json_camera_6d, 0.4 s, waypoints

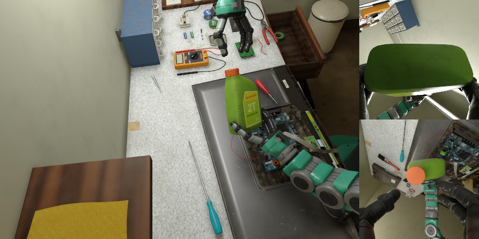R 159 -205 788, 15 95 26, 83 -27 50, 58, tips 0 -38 146, 12 37 146, -12 37 146. L 210 -4 855, -66 -67 34, -69 36 -63, 110, tips 0 63 146, 12 -63 147, -12 -65 147. Camera 939, -12 -54 -83
{"right": {"position": [0.159, -0.205, 0.788], "rotation": [-0.545, -0.142, 0.826, 0.825, -0.267, 0.498], "gripper": 0.058, "thumb": [0.000, -0.038, 0.146], "index": [0.012, 0.037, 0.146], "middle": [-0.012, 0.037, 0.146]}, "left": {"position": [0.210, -0.004, 0.855], "rotation": [-0.295, 0.651, 0.699, -0.689, 0.361, -0.628], "gripper": 0.110, "thumb": [0.000, 0.063, 0.146], "index": [0.012, -0.063, 0.147], "middle": [-0.012, -0.065, 0.147]}}

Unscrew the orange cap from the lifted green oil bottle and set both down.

{"right": {"position": [0.160, -0.198, 0.785], "rotation": [-0.437, -0.176, 0.882, 0.888, -0.242, 0.392], "gripper": 0.058, "thumb": [0.000, -0.038, 0.146], "index": [0.012, 0.037, 0.146], "middle": [-0.012, 0.037, 0.146]}, "left": {"position": [0.215, -0.004, 0.854], "rotation": [-0.320, 0.609, 0.726, -0.702, 0.362, -0.613], "gripper": 0.095, "thumb": [0.000, 0.026, 0.147], "index": [0.012, -0.031, 0.148], "middle": [-0.012, -0.031, 0.149]}}
